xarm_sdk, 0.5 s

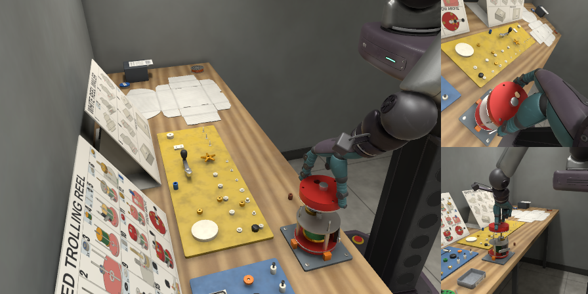R 351 248 164, 6 2 -100, 38 -92 1, 89, tips 15 -5 125, 23 100 126, 6 98 125, -10 43 56, -22 41 51. Base. Camera 629 773 614, -11 -84 -53, -99 15 -3
arm.set_servo_cartesian([351.2, 248.4, 164.5, 179.6, -3.4, 22.4])
arm.set_gripper_position(791)
arm.move_thumb(15.0, -5.4, 125.0)
arm.move_index(22.5, 99.8, 126.2)
arm.move_middle(6.0, 98.1, 125.4)
arm.move_ring(-9.7, 42.8, 55.8)
arm.move_little(-22.0, 41.3, 50.8)
base.move(0.0, 0.0, 0.0)

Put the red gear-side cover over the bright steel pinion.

arm.set_servo_cartesian([351.3, 248.2, 125.2, 179.4, -4.9, 22.4])
arm.set_gripper_position(657)
arm.move_thumb(15.3, 11.0, 127.3)
arm.move_index(21.7, 95.3, 127.3)
arm.move_middle(6.3, 89.9, 125.2)
arm.move_ring(-9.9, 42.2, 55.6)
arm.move_little(-21.6, 41.3, 50.8)
base.move(0.0, -0.1, 0.0)
